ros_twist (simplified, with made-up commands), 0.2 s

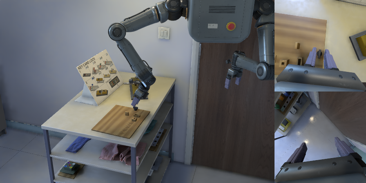R 235 -176 107, 9 7 -99, 63 -78 1, 94. L 24 465 57, 17 42 -89, 92 -38 0, 28. Base. Camera -1853 307 1040, 90 7 -43, 7 -100 -1

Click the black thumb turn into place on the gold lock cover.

right_twist: {linear: {x: 0.000, y: 0.000, z: 0.000}, angular: {x: 0.00, y: 0.00, z: 0.00}}
right_gripper: {position: 0.094}
left_twist: {linear: {x: -0.001, y: 0.001, z: -0.046}, angular: {x: 0.00, y: 0.00, z: 0.04}}
left_gripper: {position: 0.028}
cmd_vel: {linear: {x: 0.000, y: 0.000}, angular: {z: 0.00}}
